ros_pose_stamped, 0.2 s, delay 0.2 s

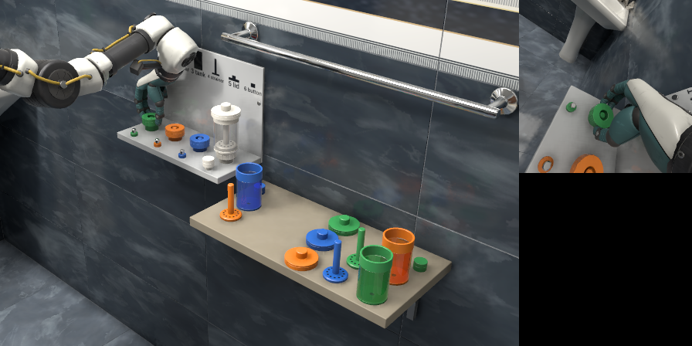R 590 -308 92, 0 0 -100, 38 93 0, 39, tips 15 20 124, 23 74 125, 6 73 125, -10 40 63, -21 39 57. Base. Camera -701 -1249 760, 79 39 -46, 45 -89 2
pose: {position: {x: 0.5904, y: -0.3083, z: 0.0924}, orientation: {x: 0.192, y: 0.981, z: 0.001, w: 0.001}}
gripper: {position: 0.0389}
thumb: {thumb_x: 0.0150, thumb_y: 0.0197, thumb_z: 0.1241}
index: {index_x: 0.0234, index_y: 0.0741, index_z: 0.1248}
middle: {middle_x: 0.0058, middle_y: 0.0732, middle_z: 0.1248}
ring: {ring_x: -0.0095, ring_y: 0.0401, ring_z: 0.0630}
little: {little_x: -0.0209, little_y: 0.0393, little_z: 0.0566}
base: {forward: 0.0000, left: 0.0000, turn_left: 0.000}

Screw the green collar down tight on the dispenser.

pose: {position: {x: 0.5898, y: -0.3075, z: 0.0931}, orientation: {x: 0.412, y: 0.911, z: 0.001, w: 0.000}}
gripper: {position: 0.0241}
thumb: {thumb_x: 0.0155, thumb_y: 0.0294, thumb_z: 0.1225}
index: {index_x: 0.0230, index_y: 0.0684, index_z: 0.1242}
middle: {middle_x: 0.0058, middle_y: 0.0687, middle_z: 0.1233}
ring: {ring_x: -0.0095, ring_y: 0.0403, ring_z: 0.0593}
little: {little_x: -0.0209, little_y: 0.0400, little_z: 0.0531}
base: {forward: 0.0000, left: 0.0001, turn_left: 0.000}
